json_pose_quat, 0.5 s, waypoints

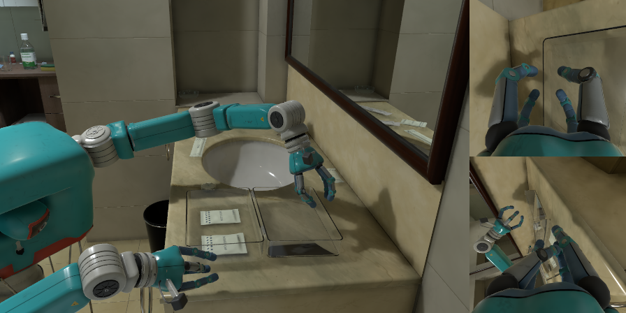R 604 162 66, 30 88 -37, -79 2 -61, 0, tips 0 19 113, 18 0 131, 0 23 131, -18 0 131. L 675 480 105, 53 -6 -85, -9 -100 2, 45, tips 0 29 123, 29 0 123, 0 -29 123, -29 0 123. Camera 1040 -292 583, -58 71 -40, 78 63 0
{"right": {"position": [0.604, 0.162, 0.066], "rotation": [0.543, -0.685, 0.463, 0.147], "gripper": 0.000, "thumb": [0.000, 0.019, 0.113], "index": [0.018, 0.000, 0.131], "middle": [0.000, 0.023, 0.131], "ring": [-0.018, 0.000, 0.131]}, "left": {"position": [0.675, 0.480, 0.105], "rotation": [0.021, 0.960, -0.039, 0.276], "gripper": 0.045, "thumb": [0.000, 0.029, 0.123], "index": [0.029, 0.000, 0.123], "middle": [0.000, -0.029, 0.123], "ring": [-0.029, 0.000, 0.123]}}

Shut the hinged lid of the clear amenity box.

{"right": {"position": [0.604, 0.162, 0.065], "thumb": [0.000, 0.021, 0.111], "index": [0.018, 0.000, 0.130], "middle": [0.000, 0.020, 0.130], "ring": [-0.018, 0.000, 0.130]}, "left": {"position": [0.698, 0.501, 0.063], "rotation": [0.018, 0.959, -0.044, 0.281], "gripper": 0.027, "thumb": [0.000, 0.019, 0.123], "index": [0.020, 0.000, 0.123], "middle": [0.000, -0.020, 0.123], "ring": [-0.020, 0.000, 0.123]}}
